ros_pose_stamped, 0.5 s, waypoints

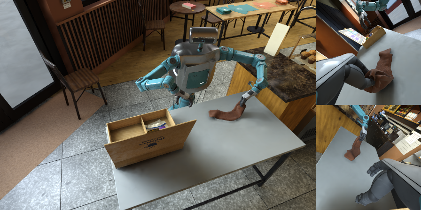R 472 -284 207, 2 4 -100, 53 85 5, 72, tips 15 4 125, 21 90 125, 4 91 126. L 532 199 98, 7 -24 -97, -27 93 -25, 2, tips 12 -34 125, 17 -51 125, 5 -51 126. Base. Camera 1339 -750 1162, -68 21 -70, 31 95 -2
right_pose: {position: {x: 0.4718, y: -0.2837, z: 0.2071}, orientation: {x: 0.276, y: 0.961, z: 0.024, w: 0.006}}
right_gripper: {position: 0.0719}
right_thumb: {thumb_x: 0.0146, thumb_y: 0.0035, thumb_z: 0.1246}
right_index: {index_x: 0.0212, index_y: 0.0902, index_z: 0.1253}
right_middle: {middle_x: 0.0040, middle_y: 0.0905, middle_z: 0.1256}
left_pose: {position: {x: 0.5324, y: 0.1987, z: 0.0984}, orientation: {x: -0.138, y: 0.982, z: -0.126, w: 0.018}}
left_gripper: {position: 0.0023}
left_thumb: {thumb_x: 0.0125, thumb_y: -0.0336, thumb_z: 0.1252}
left_index: {index_x: 0.0171, index_y: -0.0509, index_z: 0.1253}
left_middle: {middle_x: 0.0045, middle_y: -0.0508, middle_z: 0.1258}
base: {forward: 0.0000, left: 0.0000, turn_left: 0.000}

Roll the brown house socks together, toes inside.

right_pose: {position: {x: 0.4718, y: -0.2838, z: 0.2069}, orientation: {x: 0.276, y: 0.961, z: 0.024, w: 0.006}}
right_gripper: {position: 0.0716}
right_thumb: {thumb_x: 0.0147, thumb_y: 0.0036, thumb_z: 0.1246}
right_index: {index_x: 0.0211, index_y: 0.0899, index_z: 0.1252}
right_middle: {middle_x: 0.0039, middle_y: 0.0907, middle_z: 0.1256}
left_pose: {position: {x: 0.5339, y: 0.1269, z: 0.1752}, orientation: {x: -0.117, y: 0.976, z: -0.184, w: 0.021}}
left_gripper: {position: 0.0000}
left_thumb: {thumb_x: 0.0170, thumb_y: -0.0581, thumb_z: 0.1164}
left_index: {index_x: 0.0193, index_y: -0.0360, index_z: 0.1189}
left_middle: {middle_x: 0.0049, middle_y: -0.0436, middle_z: 0.1224}
base: {forward: 0.0000, left: 0.0001, turn_left: 0.000}
